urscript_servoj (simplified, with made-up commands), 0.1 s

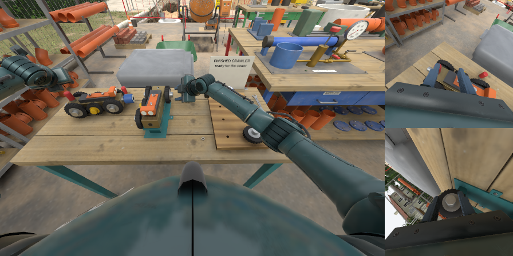R joints 61 7 -59 64 55 -44 -62, 657 77 910, 54 60 -59, -73 -3 -69, 44. L joints 70 72 -68 88 40 -56 -122, 601 545 1005, 71 41 -58, 50 -87 -1, 44. Torso joints 372. Base. Head 0 50. Camera 107 1 1296, 64 0 -77, 0 -100 0
right: servoj([1.0586, 0.1262, -1.0341, 1.1107, 0.9639, -0.7688, -1.0865])
right: rq_move(154)
left: servoj([1.2154, 1.2576, -1.1865, 1.5415, 0.6961, -0.9826, -2.1375])
left: rq_move(154)
set_torso([0.372])
set_base([0.000, 0.000, 0.0000])
set_head([0.0013, 0.8715])

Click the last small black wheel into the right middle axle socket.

right: servoj([1.0810, 0.2534, -1.0601, 1.2499, 0.9698, -0.8613, -1.1612])
right: rq_move(145)
set_base([0.000, 0.000, -0.0002])
